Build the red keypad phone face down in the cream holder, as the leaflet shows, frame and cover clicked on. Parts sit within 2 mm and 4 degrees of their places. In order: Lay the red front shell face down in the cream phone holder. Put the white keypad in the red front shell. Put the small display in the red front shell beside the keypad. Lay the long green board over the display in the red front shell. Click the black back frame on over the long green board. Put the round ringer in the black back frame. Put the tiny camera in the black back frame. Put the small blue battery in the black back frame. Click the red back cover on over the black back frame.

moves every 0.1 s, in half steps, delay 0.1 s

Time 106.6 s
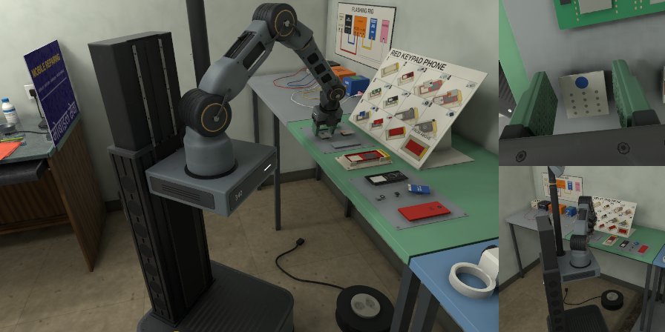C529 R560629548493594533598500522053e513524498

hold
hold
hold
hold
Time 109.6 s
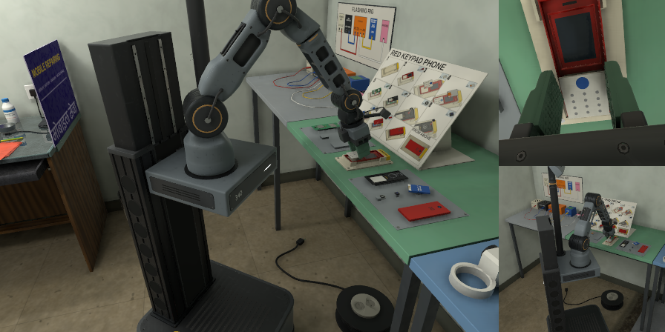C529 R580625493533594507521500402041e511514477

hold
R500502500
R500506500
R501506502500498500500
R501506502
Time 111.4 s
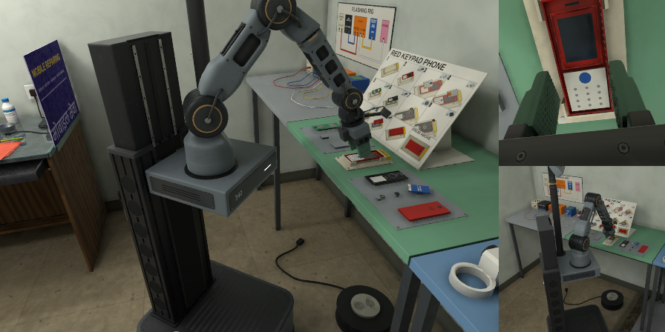C529 R581623494532595507522500402048e510514477

R504486543500500497500
R507486566
R508488583
R509492592502500499500
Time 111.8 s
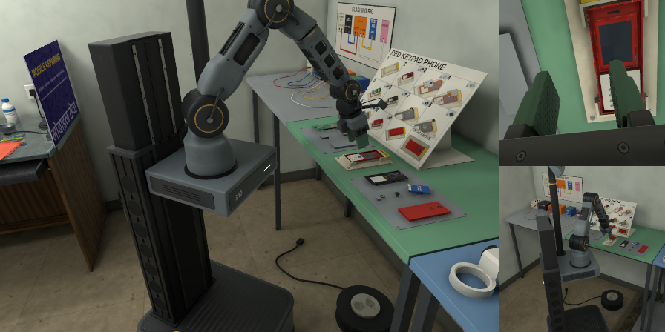C529 R582620508533594507522500402048e509514483

R509496595
R508500596500500497500
R508502596
R508508596502500499500
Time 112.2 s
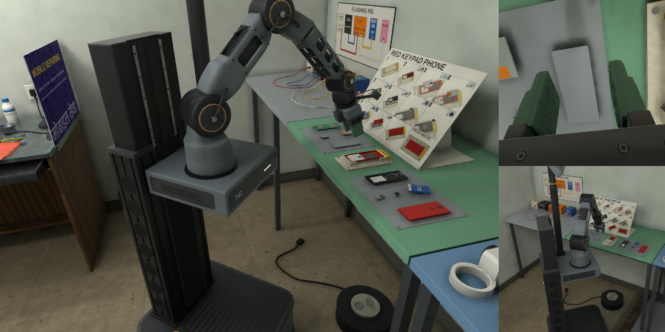C529 R584620530534594507521500402048e510520493

R508514593
R508520581500500497500
R506522562
R501518537502498499500
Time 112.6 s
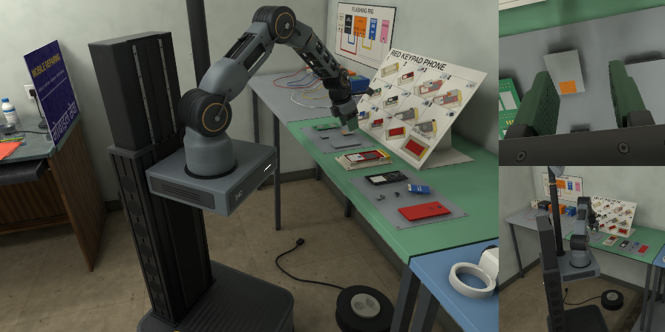C529 R585624549535593508521500402048e513528503

R501510517
R501504504502500499500
hold
hold
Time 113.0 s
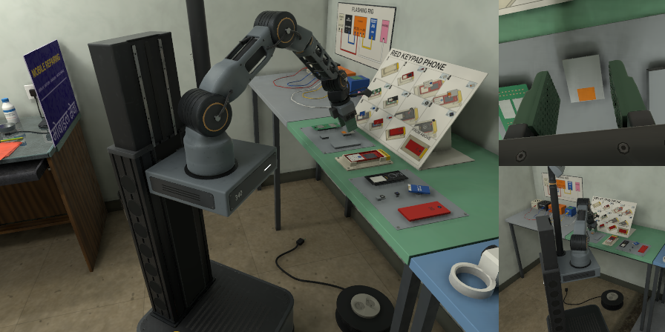C529 R586625550536593508522501402048e513530504

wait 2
R502502499
R503502500
R508506501
R511510501
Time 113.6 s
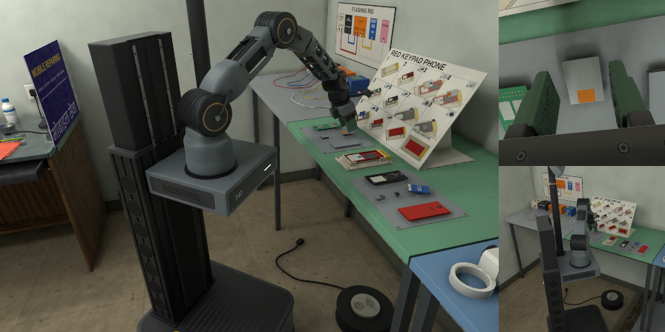C529 R586626550536593508522501402048e514531504

R511514501
R510514503
R505508503
R500504500
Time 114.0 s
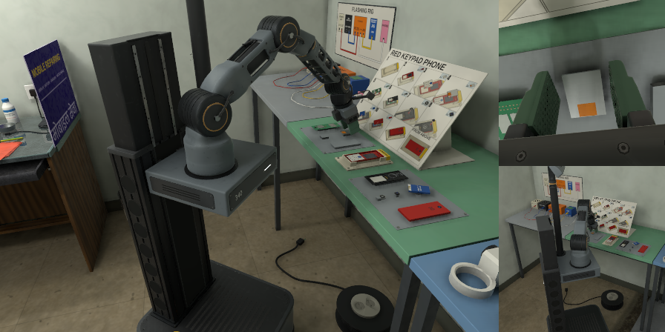C529 R589629550536593508521501402048e516533505

hold
hold
R500500500500500500484
hold
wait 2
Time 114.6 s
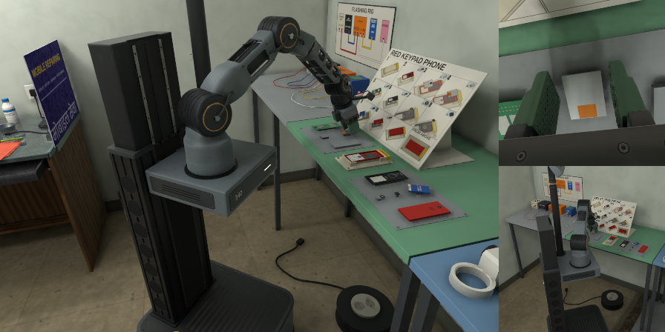C529 R588629550536593508522501402048e516533505

hold
hold
hold
hold
R500488500
